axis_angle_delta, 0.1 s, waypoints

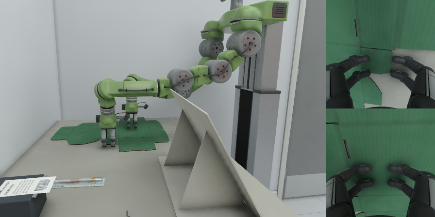R 564 -65 -3, 2 0 -100, 0 100 0, 32, tips 18 -25 127, 18 23 127, -18 22 128, -18 -22 128. L 670 176 6, 0 -27 -96, 0 96 -27, 44, tips 18 30 131, 18 -30 131, -18 -30 131, -18 30 131. Base. Camera 605 1213 364, -16 -97 -20, -99 16 1

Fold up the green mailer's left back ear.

right position: -0.6 -0.1 -1.6; rotation: 0.06 1.00 -0.01 1.2; gripper: 3.7; thumb: 0.0 -0.1 0.3; index: 0.0 0.3 0.3; middle: 0.0 0.4 0.2; ring: 0.0 -0.4 0.3
left position: 0.0 -0.7 -0.2; rotation: -0.21 -0.89 -0.41 0.4; thumb: 0.0 -0.1 0.0; index: 0.0 0.0 0.0; middle: 0.0 0.0 0.0; ring: 0.0 0.0 0.0
base: -0.1 0.0 0.0
